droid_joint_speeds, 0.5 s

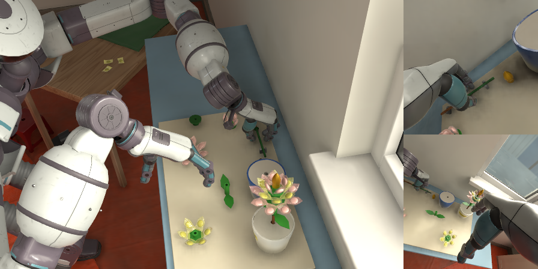R joints 114 71 -43 128 -102 98 -130, 615 -321 288, 0 0 -100, 100 0 0, 119, tips 21 -14 152, 30 130 154, 6 130 155. L joints 134 28 -104 99 56 -80 83, 836 37 32, -2 14 -99, -99 -15 0, 22, tips 22 -37 153, 30 -79 155, 6 -80 154. Torso joints 269. Camera 745 -969 1100, -6 69 -72, 100 2 -7

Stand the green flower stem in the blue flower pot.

[0.00, 0.00, 0.00, 0.00, 0.00, 0.00, 0.00, 0.00, 0.000, 0.000, 0.000, 0.000, 0.000, 0.000, 0.000, 0.000, 0.000, 0.00, 0.00, 0.00, 0.00, 0.00, 0.00, 0.00, 0.97, 0.001, -0.013, 0.000, 0.000, 0.020, 0.000, 0.000, 0.017, 0.000, 0.000]
